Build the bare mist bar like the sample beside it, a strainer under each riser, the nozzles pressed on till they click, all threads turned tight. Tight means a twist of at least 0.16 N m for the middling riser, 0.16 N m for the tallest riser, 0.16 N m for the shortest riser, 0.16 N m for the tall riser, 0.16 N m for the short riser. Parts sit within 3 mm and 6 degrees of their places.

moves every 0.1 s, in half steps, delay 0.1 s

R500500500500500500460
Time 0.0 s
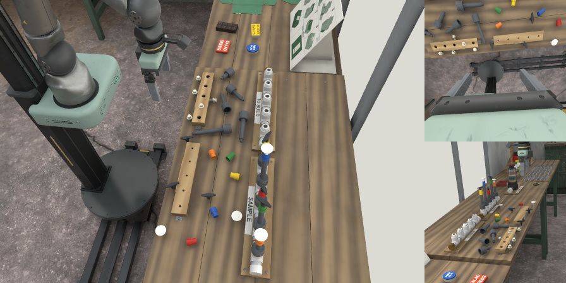C554 R457657423500600500485500401110e379567458

R503500508502496498460
R510500521504488496460
R519518536507480495460
R528544551507472493470
R531564557509466491500
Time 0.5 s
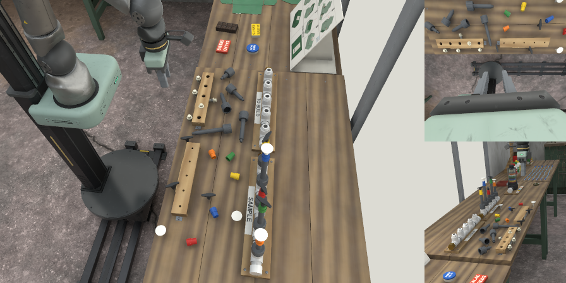C554 R460660429503600504496504400025e380567458

R529568557509466489500
R528570553509466489500
R528572553507466487500
R526572550507466487500
R524572548507468487500
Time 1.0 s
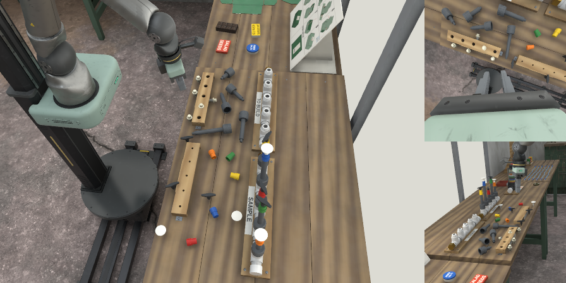C554 R469681445512598515533510406025e391570454

R526574548507468485500
R526574546505468484500
R524574544505468484500
R522576544506466482500
R520578542504468482500
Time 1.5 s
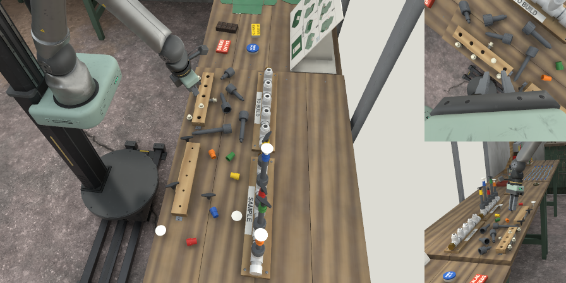C554 R476702458519595525562508422025e406577446

R521578538504468482500
R517570532503472484500
R510552519503480486500
R503532510501488490500
hold
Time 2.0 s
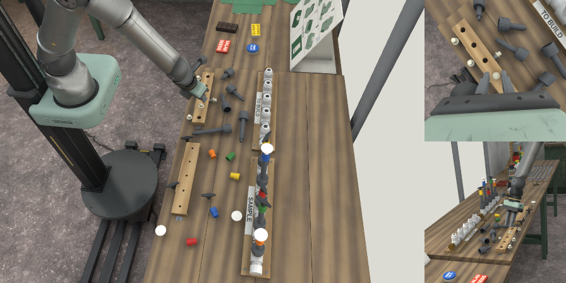C554 R479718465525591532578501437025e417587433

hold
hold
R500502498
R502518498
R502532498500500502500
R500530498
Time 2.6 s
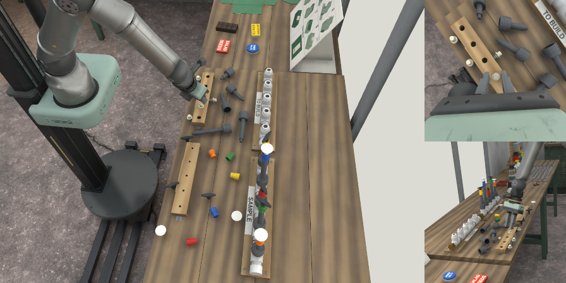C554 R480721465526591532578500438025e421591430

R500520500
R500512500
hold
hold
R500500500500500500475
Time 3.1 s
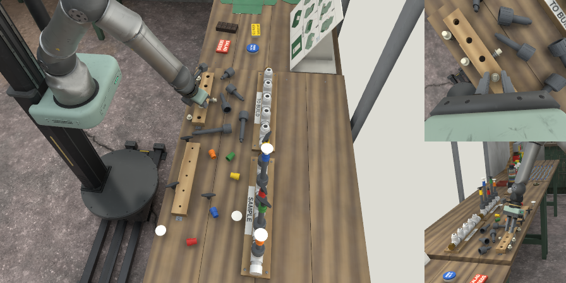C554 R480725465525592532578500438025e423593429

hold
hold
hold
R500498500
R500486500
R502470500500502500500
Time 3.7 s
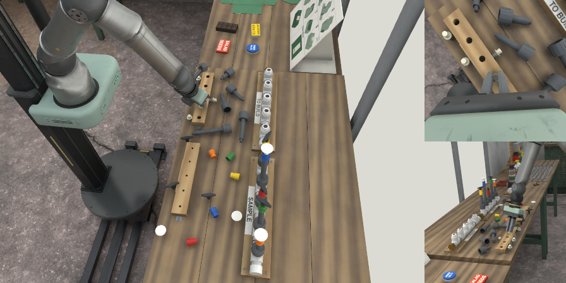C554 R480724465525592532578500438012e422592429

R514452499500510500500
R532440499500518502500
R558442497498526502500
R581450497498534502500
R595458496498538502500
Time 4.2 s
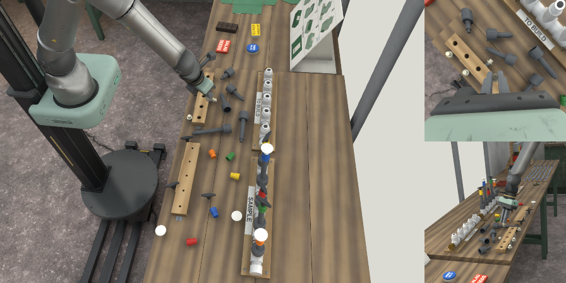C554 R492710464529592526564501423012e419585443

R599462497498538502500
R599468497498536500500
R601474495498536500500
R603480495498538498500
R603486497498538496500
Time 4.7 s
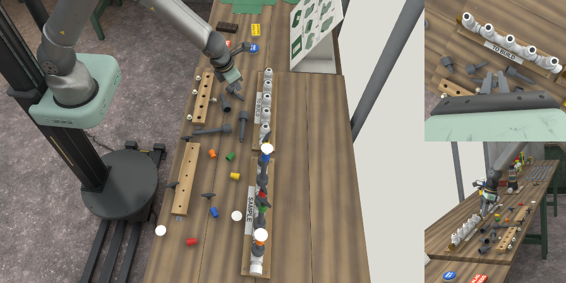C554 R519702462535593513534500406012e429590460

R603494497500538496500
R597504496500536496500
R573518496500528496500
R544526498500520496500
R520520496500512496500
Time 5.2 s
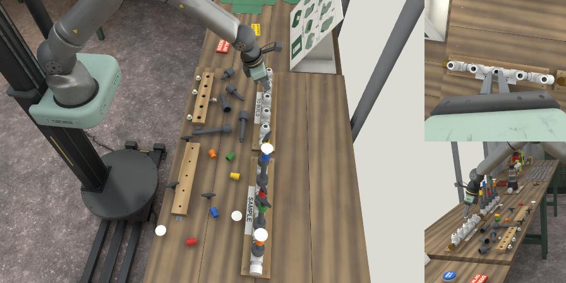C554 R541704461540592502505500400012e441603470

hold
hold
hold
R498508500
R498516500
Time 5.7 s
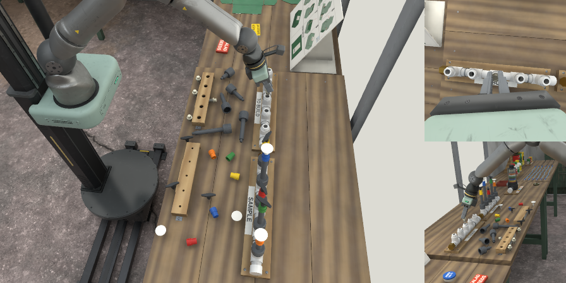C554 R542705461541591501503500400012e442603470

R500520500
R500522500
R500522500
R500520500
R500514500
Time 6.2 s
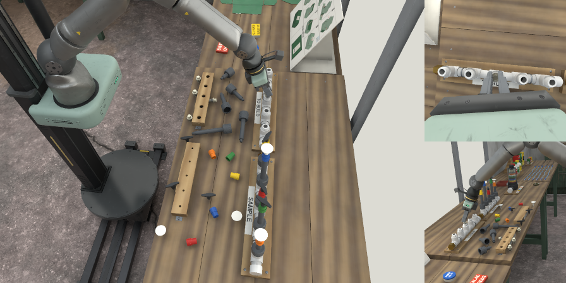C554 R542711461541591501503500400012e444606470

R500508500
R500504500
hold
R498502500502500500500
hold
R500502500500500500500
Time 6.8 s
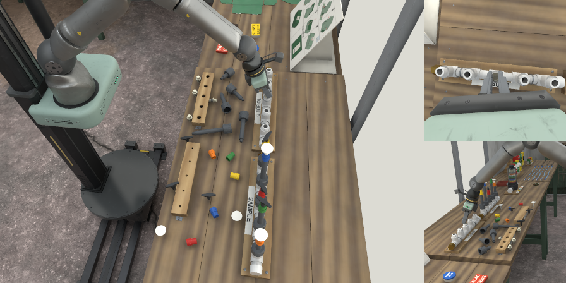C554 R542712461541591502503500400012e444606469

R500502500500500500512
hold
hold
hold
R500498500
R498492500
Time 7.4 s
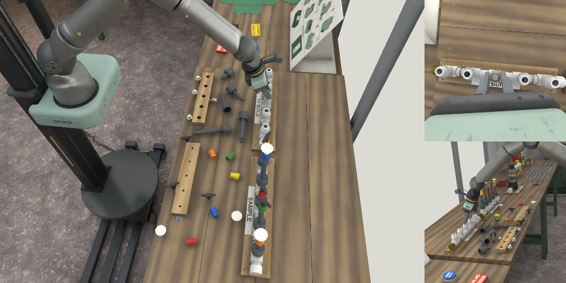C554 R542712461541591502503501400024e444606469

R494482499
R488468501
R482460502
R461460515500502500500
R437466531500504502500
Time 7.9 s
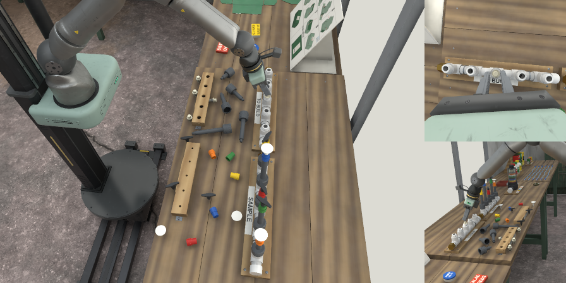C554 R539706461541591502503501400024e440601469

R424478544500506500500
R419494551500508500500
R417506553500508502500
R417510555500506502500
R417514555500506502500
